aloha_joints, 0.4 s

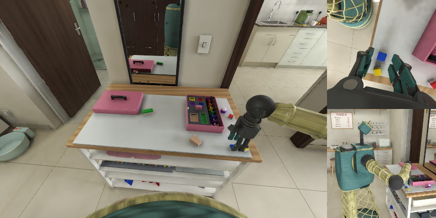R joints 109 91 70 140 89 90 -28, 439 -401 70, -1 0 -100, 98 -21 -1, 50. Torso joints 581. Base. Head -7 43. Camera 133 -11 615, 73 -9 -68, -12 -99 0
[1.895, 1.581, 1.228, 2.446, 1.560, 1.568, -0.492, 0.44, 0.581, 0.000, 0.000, 0.000, -0.119, 0.745]

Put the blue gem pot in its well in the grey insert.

[1.887, 1.577, 1.218, 2.443, 1.548, 1.555, -0.478, 0.44, 0.581, 0.000, 0.000, 0.000, -0.118, 0.745]
